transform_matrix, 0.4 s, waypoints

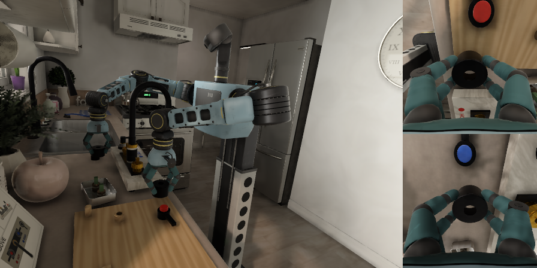R 541 -187 71, 0 0 -100, -100 6 0, 34, tips 19 -24 130, 19 25 131, -19 27 131, -19 -26 131. L 414 215 64, 0 0 -100, 100 -6 0, 36, tips 19 26 130, 19 -26 131, -19 -26 131, -19 25 131. Base. Camera 677 818 412, -54 -81 -24, -84 53 9
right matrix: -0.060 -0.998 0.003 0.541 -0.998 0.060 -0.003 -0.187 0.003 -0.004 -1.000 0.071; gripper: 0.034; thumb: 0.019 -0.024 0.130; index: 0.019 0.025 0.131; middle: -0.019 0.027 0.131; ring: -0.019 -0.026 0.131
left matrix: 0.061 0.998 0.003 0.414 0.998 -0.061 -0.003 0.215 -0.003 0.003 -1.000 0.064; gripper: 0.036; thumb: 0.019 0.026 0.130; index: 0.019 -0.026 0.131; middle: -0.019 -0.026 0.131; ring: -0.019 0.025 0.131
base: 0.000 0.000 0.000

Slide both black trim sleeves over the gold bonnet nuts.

right matrix: -0.059 -0.998 -0.001 0.485 -0.998 0.059 -0.004 -0.173 0.004 0.000 -1.000 0.127; gripper: 0.019; thumb: 0.018 -0.010 0.126; index: 0.019 0.002 0.123; middle: -0.019 0.002 0.123; ring: -0.019 -0.003 0.123
left matrix: 0.063 0.998 0.002 0.424 0.998 -0.063 -0.002 0.126 -0.002 0.002 -1.000 0.110; gripper: 0.021; thumb: 0.018 0.011 0.125; index: 0.019 -0.002 0.123; middle: -0.019 -0.002 0.123; ring: -0.019 0.002 0.123
